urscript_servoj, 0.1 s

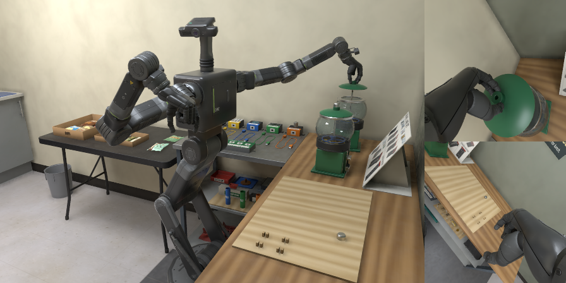R joints -36 76 85 103 106 -105 -20, 261 -506 405, 0 0 -100, 88 48 0, 36, tips 15 12 125, 15 81 126, 6 44 74, -10 41 66, -21 39 60. L joints 93 65 -54 52 44 -89 31, 476 700 386, 0 0 -100, -55 -83 0, 22, tips 15 -28 124, 23 -64 125, 6 -65 125, -10 -43 56, -22 -42 51. Torso joints 388. Base. Camera 910 -1281 718, -54 77 -33, 82 57 -2
servoj([-0.6232, 1.3343, 1.4770, 1.7920, 1.8509, -1.8341, -0.3442]) # right
rq_move(160) # right
set_thumb([0.015, 0.012, 0.125]) # right
set_index([0.015, 0.081, 0.126]) # right
set_middle([0.006, 0.044, 0.074]) # right
set_ring([-0.010, 0.041, 0.066]) # right
set_little([-0.021, 0.039, 0.060]) # right
servoj([1.6163, 1.1427, -0.9466, 0.9128, 0.7702, -1.5515, 0.5466]) # left
rq_move(198) # left
set_thumb([0.015, -0.028, 0.124]) # left
set_index([0.023, -0.064, 0.125]) # left
set_middle([0.006, -0.065, 0.125]) # left
set_ring([-0.010, -0.043, 0.056]) # left
set_little([-0.022, -0.042, 0.051]) # left
set_torso([0.388])
set_base([0.000, 0.000, 0.0000])

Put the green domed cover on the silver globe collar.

set_thumb([0.016, 0.011, 0.125]) # right
servoj([1.5947, 1.1541, -0.9425, 0.9281, 0.7802, -1.5439, 0.5564]) # left
rq_move(238) # left
set_thumb([0.017, -0.055, 0.114]) # left
set_index([0.021, -0.048, 0.120]) # left
set_middle([0.006, -0.054, 0.121]) # left
set_little([-0.021, -0.042, 0.051]) # left
set_base([0.000, 0.000, 0.0001])
